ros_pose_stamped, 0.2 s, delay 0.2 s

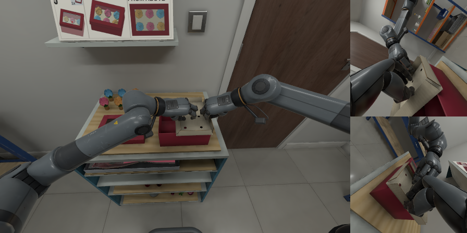R 519 -158 130, 42 6 -91, -2 100 5, 0, tips 17 39 122, 24 51 124, 6 51 123, -14 43 56. L 510 -62 139, 42 -35 -84, -2 92 -39, 17, tips 19 -34 122, 25 -68 125, 6 -68 124, -13 -40 67. Base. Head -2 45. Camera 130 -3 523, 71 -2 -71, -3 -100 0
right_pose: {position: {x: 0.5188, y: -0.1583, z: 0.1299}, orientation: {x: -0.005, y: 0.976, z: 0.029, w: 0.215}}
right_gripper: {position: 0.0000}
right_thumb: {thumb_x: 0.0166, thumb_y: 0.0390, thumb_z: 0.1224}
right_index: {index_x: 0.0238, index_y: 0.0508, index_z: 0.1241}
right_middle: {middle_x: 0.0056, middle_y: 0.0512, middle_z: 0.1230}
right_ring: {ring_x: -0.0136, ring_y: 0.0430, ring_z: 0.0563}
left_pose: {position: {x: 0.5103, y: -0.0622, z: 0.1387}, orientation: {x: -0.054, y: 0.957, z: -0.194, w: 0.210}}
left_gripper: {position: 0.0171}
left_thumb: {thumb_x: 0.0186, thumb_y: -0.0344, thumb_z: 0.1217}
left_index: {index_x: 0.0254, index_y: -0.0680, index_z: 0.1249}
left_middle: {middle_x: 0.0056, middle_y: -0.0680, middle_z: 0.1245}
left_ring: {ring_x: -0.0131, ring_y: -0.0404, ring_z: 0.0665}
base: {forward: 0.0000, left: 0.0000, turn_left: 0.000}
head: {pan: -0.034, tilt: 0.785}

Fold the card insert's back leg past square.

right_pose: {position: {x: 0.5196, y: -0.1580, z: 0.1293}, orientation: {x: -0.005, y: 0.976, z: 0.029, w: 0.214}}
right_thumb: {thumb_x: 0.0237, thumb_y: 0.0735, thumb_z: 0.1035}
right_index: {index_x: 0.0218, index_y: 0.0312, index_z: 0.1138}
right_middle: {middle_x: 0.0056, middle_y: 0.0350, middle_z: 0.1126}
right_ring: {ring_x: -0.0135, ring_y: 0.0430, ring_z: 0.0562}
left_pose: {position: {x: 0.5122, y: -0.0618, z: 0.1297}, orientation: {x: -0.051, y: 0.960, z: -0.180, w: 0.211}}
left_gripper: {position: 0.0348}
left_thumb: {thumb_x: 0.0165, thumb_y: -0.0158, thumb_z: 0.1240}
left_index: {index_x: 0.0253, index_y: -0.0676, index_z: 0.1250}
left_middle: {middle_x: 0.0056, middle_y: -0.0678, middle_z: 0.1245}
left_ring: {ring_x: -0.0133, ring_y: -0.0404, ring_z: 0.0667}
